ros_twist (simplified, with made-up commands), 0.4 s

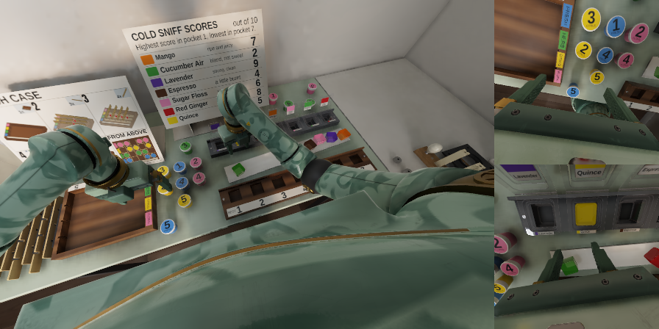R 456 -90 70, 1 0 -100, 19 -98 0, 54. L 341 201 142, 0 0 -100, 0 -100 0, 110. Base. Camera 127 -19 573, 44 -14 -89, -30 -95 0

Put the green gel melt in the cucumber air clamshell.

right_twist: {linear: {x: -0.130, y: 0.044, z: -0.008}, angular: {x: -0.02, y: 0.00, z: 0.38}}
right_gripper: {position: 0.054}
left_twist: {linear: {x: 0.000, y: 0.000, z: 0.000}, angular: {x: 0.00, y: 0.00, z: 0.00}}
left_gripper: {position: 0.110}
cmd_vel: {linear: {x: 0.000, y: 0.000}, angular: {z: 0.000}}
